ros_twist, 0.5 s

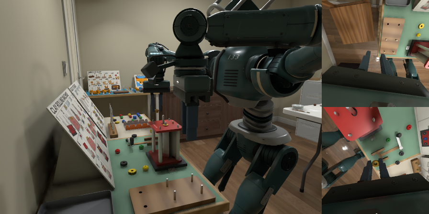R 396 -75 175, 0 -1 -100, 97 -24 0, 20. L 454 371 226, 0 0 -100, -17 -99 0, 29. Base. Camera 633 746 372, -29 -93 -22, -95 30 -1

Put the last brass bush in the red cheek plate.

right_twist: {linear: {x: 0.020, y: 0.208, z: 0.055}, angular: {x: -0.01, y: 0.00, z: 0.42}}
right_gripper: {position: 0.000}
left_twist: {linear: {x: 0.000, y: 0.000, z: 0.000}, angular: {x: 0.00, y: 0.00, z: 0.00}}
left_gripper: {position: 0.029}
cmd_vel: {linear: {x: 0.000, y: 0.000}, angular: {z: 0.000}}
